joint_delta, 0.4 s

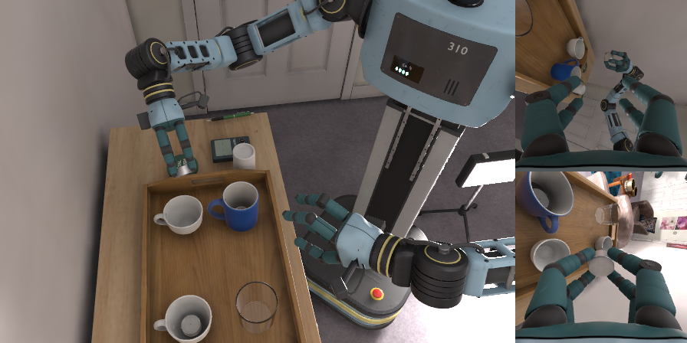R joints 25 47 2 94 -89 84 138, 545 -299 218, 42 68 -60, 39 46 80, 15, tips 19 -15 130, 19 16 131, -19 16 131, -19 -16 131. L joints 77 37 -79 83 -37 49 -65, 540 -27 269, 0 -95 -32, 8 -31 95, 56, tips 19 36 131, 19 -36 131, -19 -36 131, -19 35 131. Torso joints 741. Camera 883 133 873, -50 -37 -78, -59 80 0

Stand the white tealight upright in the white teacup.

R405357527573538383439485t500507498i500489496m500488495r500512496 L348389613319613546287501t500500500i500500500m500500500r500500500
